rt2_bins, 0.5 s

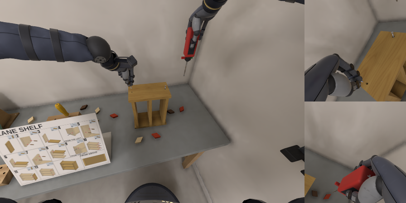R 623 -163 502, 0 0 -100, 100 4 0, 35, tips 16 24 124, 21 73 126, 3 74 125, -12 64 121, -28 68 109. L 554 112 342, 0 0 -100, -94 34 0, 0, tips 15 -44 124, 24 -52 125, 6 -51 125, -10 -40 63, -21 -40 57. Base. Head 0 47. Camera 130 0 670, 68 0 -73, 0 -100 0

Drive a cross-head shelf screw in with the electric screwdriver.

0 128 128 128 128 128 128 202 128 128 128 128 128 128 128 128 128 128 128 129 128 128 128 127 128 121 128 128 128 255 128 128 128 128 128 128 128 128 128 128 128 128 128 128 128 128 128 128 128 128
